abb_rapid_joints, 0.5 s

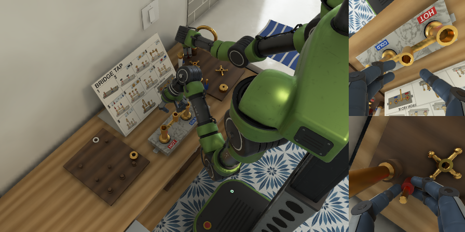R joints 5 38 39 -48 -55 -116, 709 -376 51, -2 -20 -98, -62 77 -14, 16, tips 0 -17 146, 12 15 147, -12 15 147. L joints -32 7 109 -36 -103 -105, 484 32 164, 4 -13 -99, 60 80 -8, 41, tips 0 30 145, 12 -27 146, -12 -28 147. Torso joints 780. Base. Camera -10 644 1262, 35 -44 -83, -78 -62 0
T_ROB_R: MoveAbsJ [5.5,38.4,39.3,-48.0,-54.7,-116.1], vmax, fine, tool0;
T_ROB_R: g_MoveTo 15.5;
T_ROB_R: Set_thumb [0.0,-17.4,145.9];
T_ROB_R: Set_index [11.5,15.3,147.5];
T_ROB_R: Set_middle [-11.5,15.1,147.1];
T_ROB_L: MoveAbsJ [-31.7,7.3,108.8,-35.9,-103.2,-105.2], vmax, fine, tool0;
T_ROB_L: g_MoveTo 40.7;
T_ROB_L: Set_thumb [0.0,30.4,145.2];
T_ROB_L: Set_index [11.5,-26.8,146.1];
T_ROB_L: Set_middle [-11.5,-27.9,146.8];
Set_torso [780.0];
Set_base [0.0,0.0,0.0];

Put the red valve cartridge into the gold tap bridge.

T_ROB_R: MoveAbsJ [4.8,35.6,48.9,-45.0,-59.8,-121.4], vmax, fine, tool0;
T_ROB_R: g_MoveTo 0.0;
T_ROB_R: Set_thumb [0.0,-9.5,142.7];
T_ROB_R: Set_index [11.5,8.6,144.8];
T_ROB_R: Set_middle [-11.5,9.4,144.1];
T_ROB_L: MoveAbsJ [-23.9,8.6,115.7,-26.2,-102.8,-71.1], vmax, fine, tool0;
T_ROB_L: g_MoveTo 41.2;
T_ROB_L: Set_thumb [0.0,29.7,145.6];
T_ROB_L: Set_index [11.5,-28.1,146.0];
T_ROB_L: Set_middle [-11.5,-29.0,146.7];
Set_base [0.1,0.0,0.0];
